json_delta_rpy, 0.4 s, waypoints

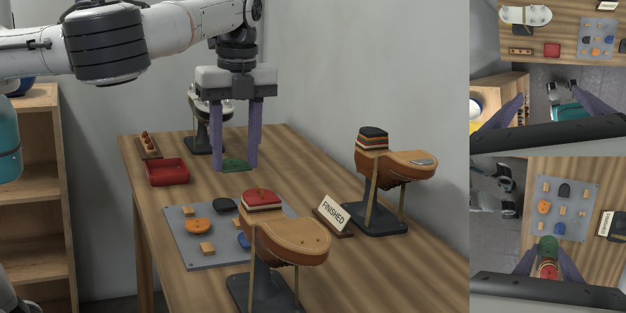R 451 -344 196, 1 2 -100, 98 -19 0, 52. L 336 161 430, 0 0 -100, 0 -100 0, 128. Camera 29 -1131 531, 44 83 -34, 88 -47 2

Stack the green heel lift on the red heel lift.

{"right": {"position": {"x": -0.8, "y": -86.5, "z": 16.1}, "rotation": {"roll": -0.7, "pitch": 0.0, "yaw": 0.0}, "grip": 0.34}, "left": {"position": {"x": 0.0, "y": 0.2, "z": 0.0}, "rotation": {"roll": 0.0, "pitch": 0.0, "yaw": 0.1}}}
